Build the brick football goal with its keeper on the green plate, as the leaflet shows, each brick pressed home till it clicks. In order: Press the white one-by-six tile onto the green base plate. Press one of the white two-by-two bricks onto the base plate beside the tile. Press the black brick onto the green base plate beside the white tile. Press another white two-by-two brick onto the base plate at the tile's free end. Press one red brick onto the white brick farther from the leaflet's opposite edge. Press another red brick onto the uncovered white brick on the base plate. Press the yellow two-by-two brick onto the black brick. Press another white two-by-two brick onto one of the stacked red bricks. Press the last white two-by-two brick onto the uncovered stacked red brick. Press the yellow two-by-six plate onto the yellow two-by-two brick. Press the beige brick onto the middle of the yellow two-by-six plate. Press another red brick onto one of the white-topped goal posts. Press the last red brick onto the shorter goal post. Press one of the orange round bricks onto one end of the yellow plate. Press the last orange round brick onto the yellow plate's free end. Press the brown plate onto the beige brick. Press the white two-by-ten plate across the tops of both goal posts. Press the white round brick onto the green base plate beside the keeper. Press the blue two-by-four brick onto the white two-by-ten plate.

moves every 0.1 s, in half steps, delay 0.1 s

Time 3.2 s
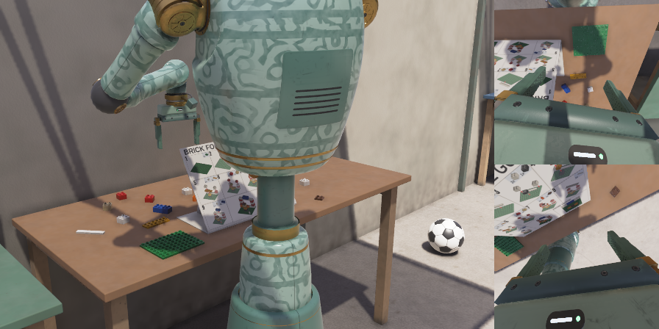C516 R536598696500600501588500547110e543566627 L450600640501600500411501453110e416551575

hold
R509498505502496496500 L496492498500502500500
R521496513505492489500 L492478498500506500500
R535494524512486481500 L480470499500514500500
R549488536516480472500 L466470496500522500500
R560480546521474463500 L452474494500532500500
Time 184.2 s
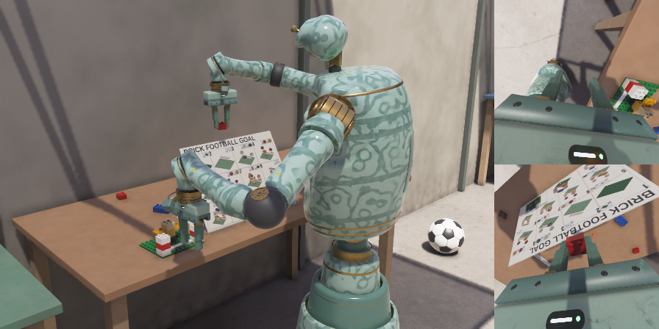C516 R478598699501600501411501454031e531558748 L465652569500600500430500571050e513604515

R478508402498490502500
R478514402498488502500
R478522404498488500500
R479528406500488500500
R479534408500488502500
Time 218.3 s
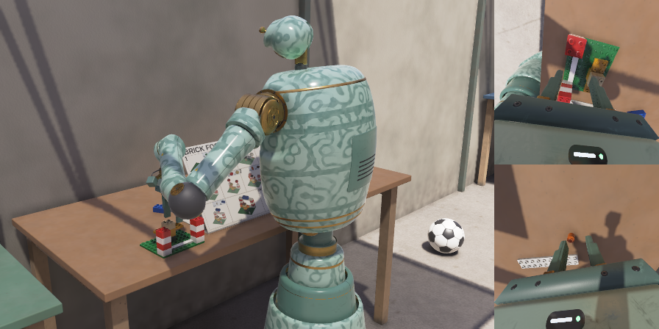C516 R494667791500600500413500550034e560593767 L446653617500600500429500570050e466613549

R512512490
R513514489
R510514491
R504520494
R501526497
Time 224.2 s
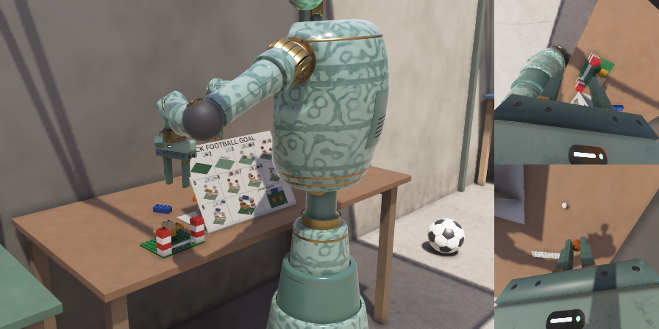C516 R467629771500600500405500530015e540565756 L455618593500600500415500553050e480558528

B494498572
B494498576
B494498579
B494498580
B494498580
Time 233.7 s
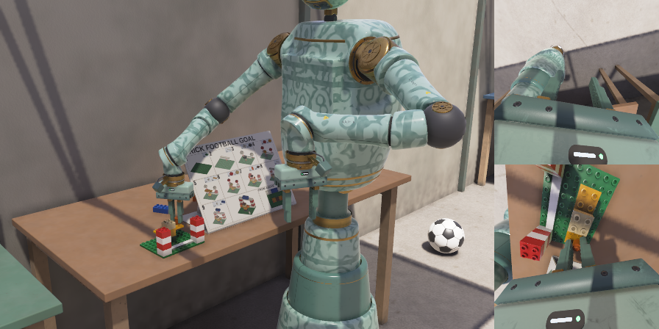C516 R443662636500600500403500524015e476583696 L533618530500600500404500471050e602558507

hold
hold
hold
R500500500500500500520
R500494500
R500480500
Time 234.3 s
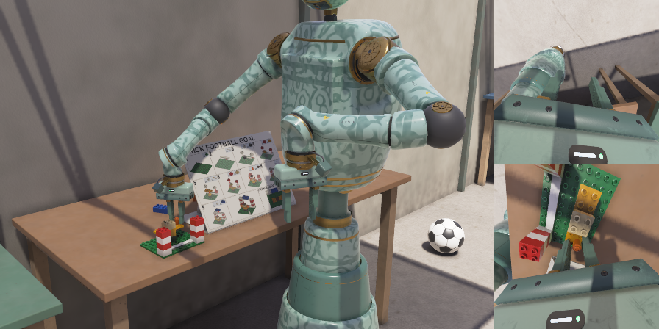C516 R443662636500600501403500524034e476583696 L533618530500600500404500471050e602558507

R500464500
R501444501
R497426503
R486414509
R471410519
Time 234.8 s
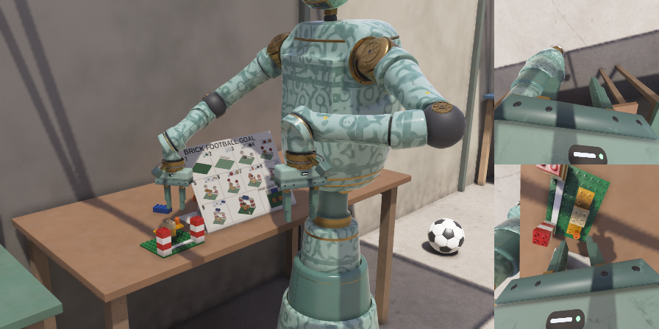C516 R442646637499600500403499524035e472577702 L533618530500600500404500471050e602558507

R448426536499504499500
R430448552500506500500
R419466564500506500500
R419480569500506500500
R423490573500506500500
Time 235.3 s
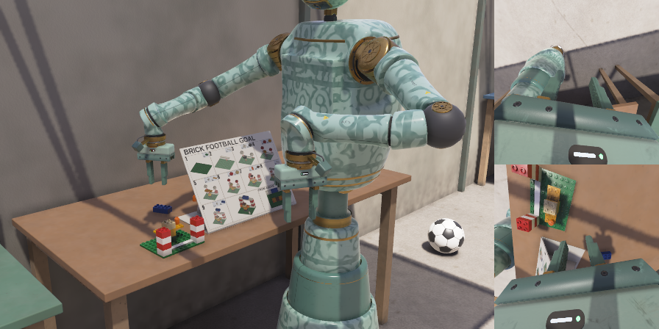C516 R426632649500600500404500528035e468569708 L533618530500600500404500471050e602558507

R429498579500506500500
R438504585501508501500
R448510591501510501500
R463518595501508501500
R479524599499508501500
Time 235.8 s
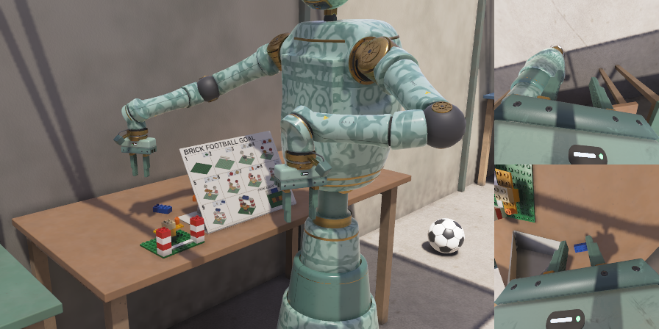C516 R409633673500600500406500535035e468566712 L533618530500600500404500471050e602558507

R500530600500510500500
R517532597501510501500
R534534591501508501500
R547536587500508500500
R559538580500508500500
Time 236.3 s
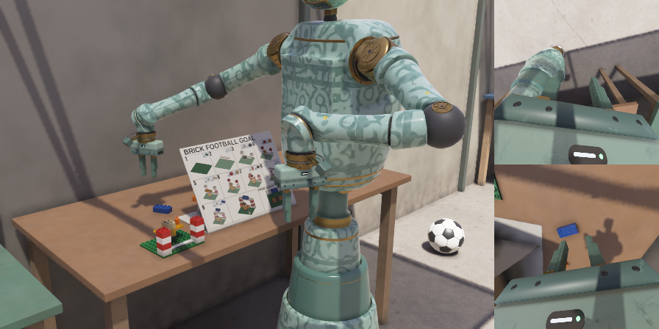C516 R414643701500600500410500543035e477565730 L533618530500600500404500471050e602558507

R565538574500508500500
R570540568500506500500
R576542562500506500500
R580546558500506500500
R577548552499506499500
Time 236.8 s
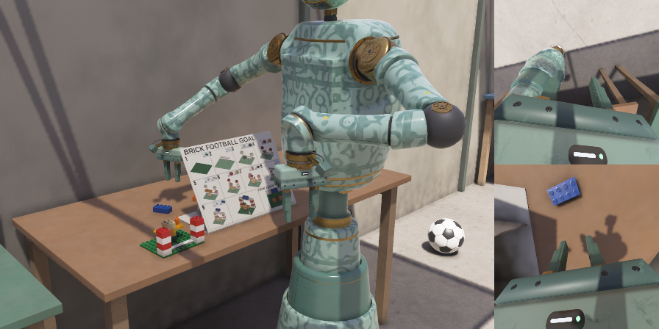C516 R434655720499600500413499549035e489560745 L533618530500600500404500471050e602558507

R564546543499504499500
R549542530500502500500
R530534518
R516526510
R507516504
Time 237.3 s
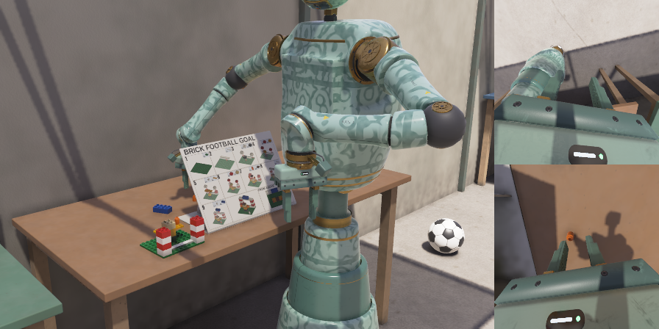C516 R445666727499600500414500550035e493560748 L533618530500600500404500471050e602558507

R503508500
hold
hold
hold
R489492500
R475488500
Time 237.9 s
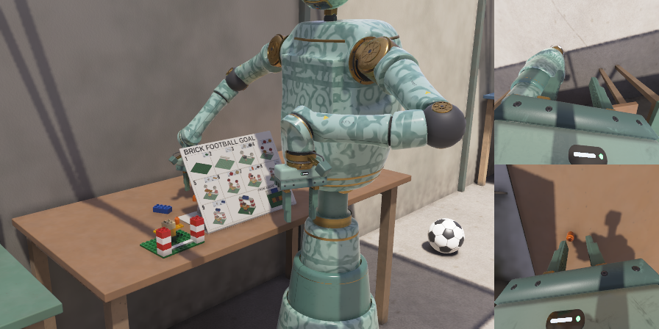C516 R446667727500600500414500550035e493561748 L533618530500600500404500471050e601558507

R456492502
R442498502e477522469
R439504502
R445506502
R459506502
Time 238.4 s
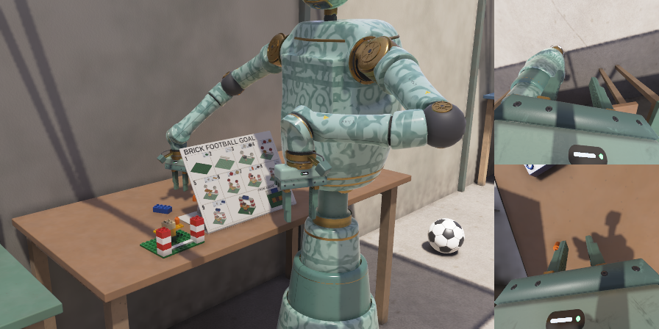C516 R434666728500600500414500550035e488566742 L533618530500600500404500471050e602558507

R475504500
R486502500
R492500500
hold
hold
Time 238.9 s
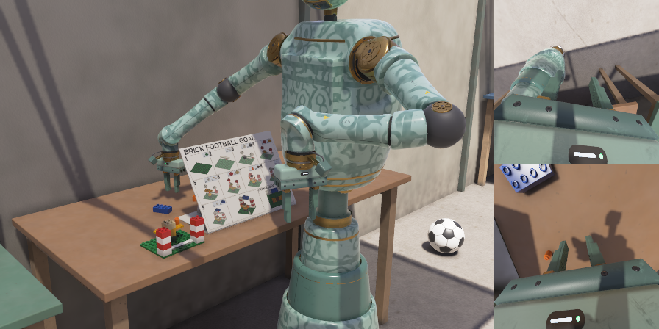C516 R427667728500600500414500550035e485570736 L533618530500600500404500471050e602558507

hold
R516496498
R535494495
R554492493
R566490489
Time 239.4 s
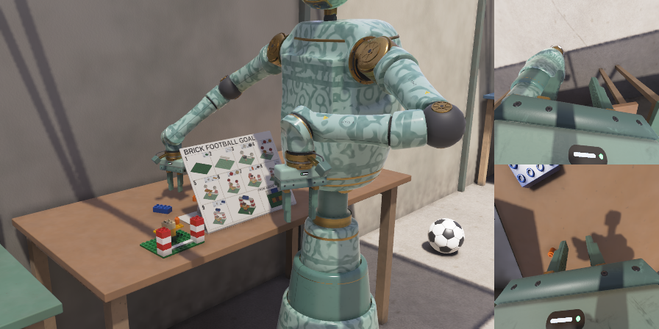C516 R431666727499600500414499550035e487568739 L533618530500600500404500471050e602558507

R571494487
R563498489
R547504492
R530508495
R514508497
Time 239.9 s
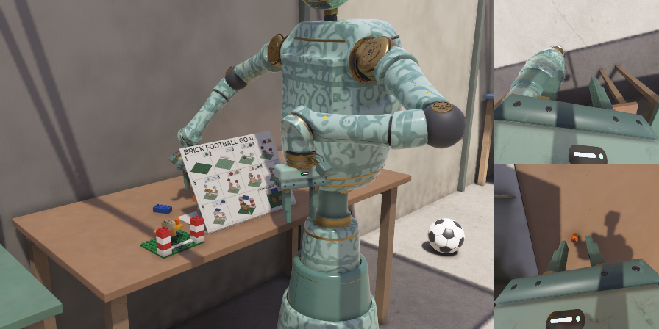C516 R448666724499600500414499550035e493560748 L533618530500600500404500471050e602558507

R506506500
hold
hold
hold
R497512500
R497524500
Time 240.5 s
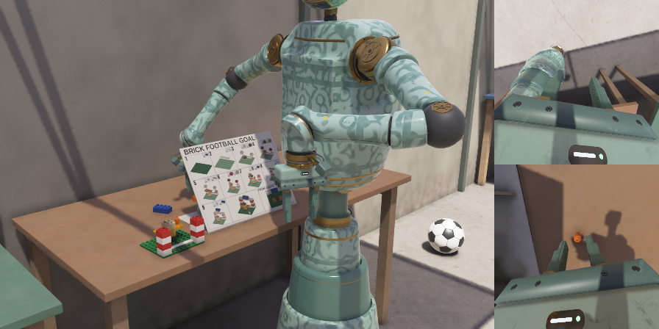C516 R448668724500600500414500550035e493561748 L533618530500600500404500471050e602558507

R500530500
R501530501
R501522501
R500512500500502500500
hold
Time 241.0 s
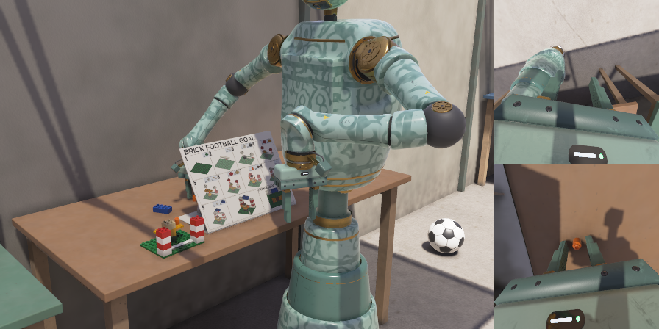C516 R448675724500600500414500550035e493566745 L533618530500600500404500471050e602558507

R500500500500500500500
R500500500500500500473
hold
hold
hold
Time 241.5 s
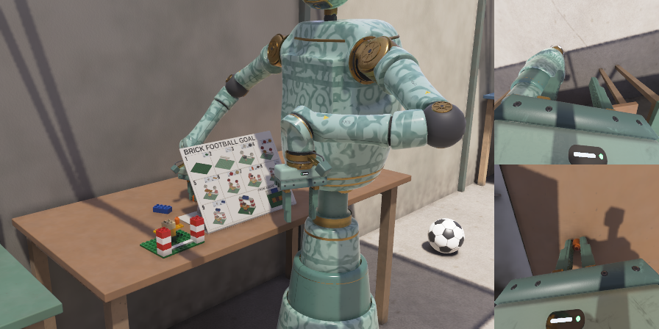C516 R448675725500600500414500551014e493567745 L533618530500600500404500471050e602558507

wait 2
R500482500
R494464497
R479454490
R459450479
R434450467500502500500
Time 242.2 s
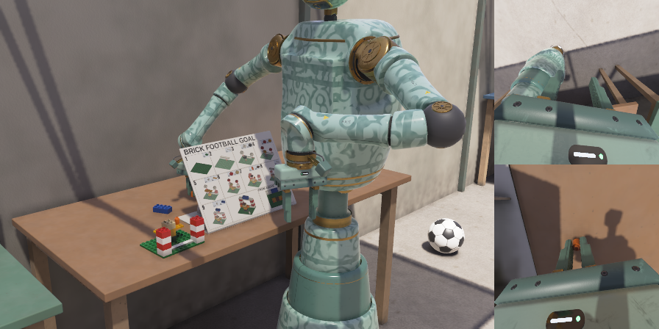C516 R446669724500600500414500551014e492563746 L533618530500600500404500471050e602558507

R419454455500504500500
R411462448500506500500
R413468443500506500500
R417472436501506501500
R421474432501506501500
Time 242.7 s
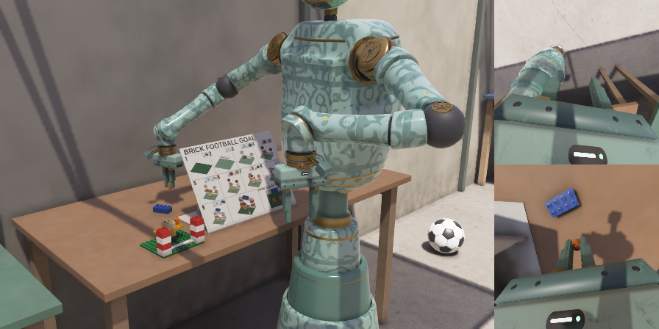C516 R422656710500600499417501555014e480569731 L533618530500600500404500471050e601558507

R425476425501506501500
R432478418501506501500
R445482410501506501500
R457486403501506501500
R473488399501508501500
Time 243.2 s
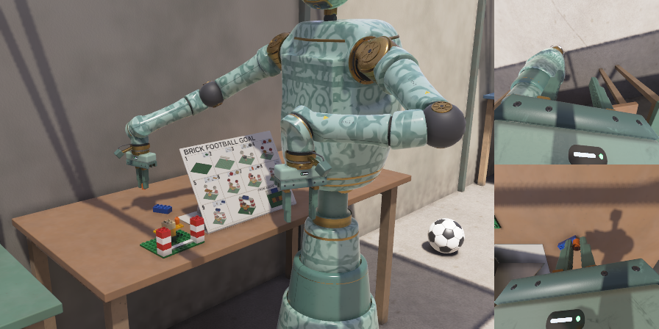C516 R405651690501600500420501559014e470571710 L533618530500600500404500471050e601558507

R487490396501508501500
R504492395500508500500
R521496395500506500500
R534498399499506501500e502506474
R544502403499506501500e504510482
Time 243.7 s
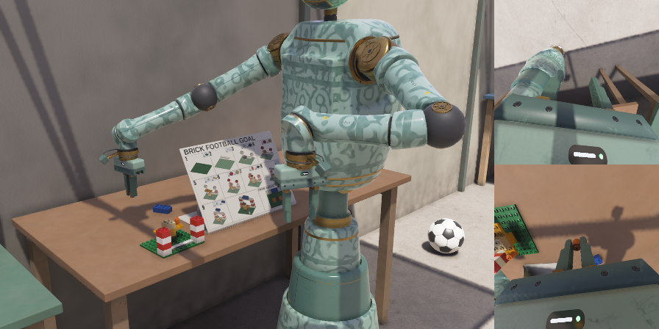C516 R403648661500600500424500565014e466570688 L533618530500600500404500471050e601558507

R554504407499506499500e508514480
R562508410499506499500e510520479
R565512413500506500500e512518476
R567516420500504500500
R560520433499504499500
